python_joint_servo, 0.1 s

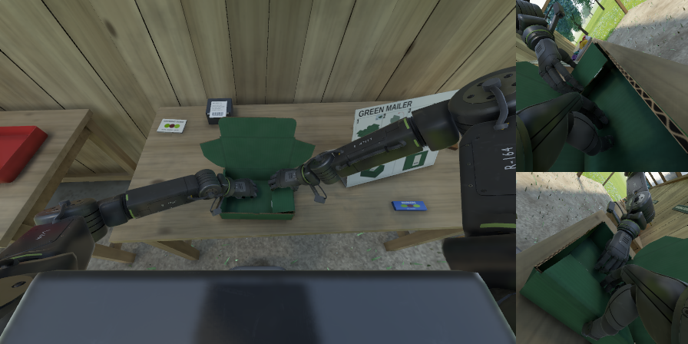R joints 99 32 -146 112 3 -7 65, 415 -91 887, 16 -2 -99, 10 100 0, 62, tips 13 3 104, 17 78 106, 3 76 105, -11 74 102, -23 75 91. L joints 39 41 -78 105 -127 34 156, 410 41 837, 20 -6 -98, -15 98 -9, 19, tips 12 -24 104, 18 -56 106, 4 -55 105, -11 -57 102, -23 -58 91. Torso joints 817. Base. Head 0 58. Camera 120 1 1473, 53 0 -85, 0 -100 0
right.servo_j([1.721, 0.562, -2.555, 1.948, 0.045, -0.121, 1.131])
right.gripper.move(0.062)
right.move_thumb(0.013, 0.003, 0.104)
right.move_index(0.017, 0.078, 0.106)
right.move_middle(0.003, 0.076, 0.105)
right.move_ring(-0.011, 0.074, 0.102)
right.move_little(-0.023, 0.075, 0.091)
left.servo_j([0.673, 0.720, -1.365, 1.824, -2.216, 0.594, 2.717])
left.gripper.move(0.019)
left.move_thumb(0.012, -0.024, 0.104)
left.move_index(0.018, -0.056, 0.106)
left.move_middle(0.004, -0.055, 0.105)
left.move_ring(-0.011, -0.057, 0.102)
left.move_little(-0.023, -0.058, 0.091)
torso.move(0.817)
base.move(0.000, 0.000, 0.000)
head.move(0.000, 1.011)

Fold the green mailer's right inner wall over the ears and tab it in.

right.servo_j([1.699, 0.565, -2.568, 1.917, 0.024, -0.045, 1.108])
right.gripper.move(0.004)
right.move_thumb(0.016, 0.048, 0.093)
right.move_index(0.016, 0.054, 0.104)
right.move_middle(0.003, 0.064, 0.103)
left.servo_j([0.668, 0.713, -1.374, 1.799, -2.197, 0.567, 2.695])
left.gripper.move(0.005)
left.move_thumb(0.019, -0.027, 0.104)
torso.move(0.816)
head.move(-0.002, 1.010)
